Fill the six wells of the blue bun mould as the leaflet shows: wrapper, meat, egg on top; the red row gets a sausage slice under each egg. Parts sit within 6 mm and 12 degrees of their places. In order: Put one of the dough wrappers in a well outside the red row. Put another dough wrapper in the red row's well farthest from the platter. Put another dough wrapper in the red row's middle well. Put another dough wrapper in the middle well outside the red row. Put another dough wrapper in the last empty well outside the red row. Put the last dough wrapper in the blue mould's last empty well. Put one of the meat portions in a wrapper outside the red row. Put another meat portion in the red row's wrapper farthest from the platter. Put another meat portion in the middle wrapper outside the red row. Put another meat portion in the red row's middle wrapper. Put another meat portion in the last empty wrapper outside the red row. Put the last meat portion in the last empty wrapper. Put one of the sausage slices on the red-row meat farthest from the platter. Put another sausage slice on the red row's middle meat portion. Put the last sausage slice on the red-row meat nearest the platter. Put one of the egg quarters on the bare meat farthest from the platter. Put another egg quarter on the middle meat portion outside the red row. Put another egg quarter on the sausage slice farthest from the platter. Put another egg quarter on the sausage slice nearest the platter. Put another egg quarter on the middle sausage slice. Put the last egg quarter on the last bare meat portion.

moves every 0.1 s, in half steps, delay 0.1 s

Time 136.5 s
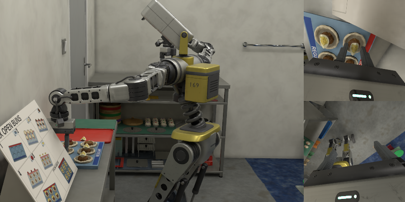C512 R523580816500600500552500585110e581555846 L414635609500600501400500497037e486571608

L500478500
L502460506
L507464540
L512480575e504504500
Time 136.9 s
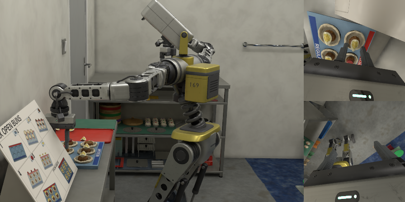C512 R523580816500600500552500585110e581555846 L415629610500600501400500497037e487571607

L513494593e496508502
L513504597
L515510597500502498500
L515512597
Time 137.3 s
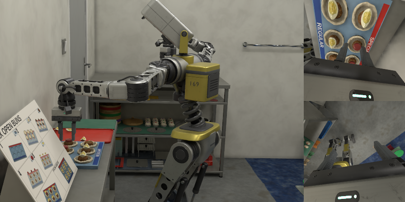C512 R523580816500600500552500585110e582554846 L418628631500600500400500497037e487571608

L515512597
L515510597
L513508597
L513510597
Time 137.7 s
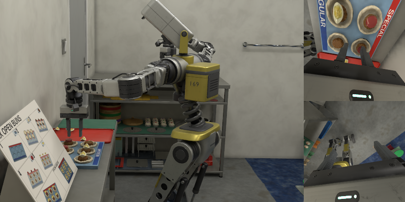C512 R523580816500600500552500585110e582554846 L421631652500600500400500498037e480569610

L515512597
L515512593
L511510573
L507506548
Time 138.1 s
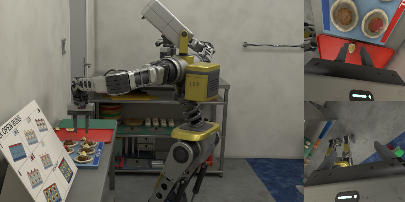C512 R523580816500600500552500585110e582554846 L424633673500600500400500498037e468567615

L502502522
L500500506
L500500500500502500500
hold
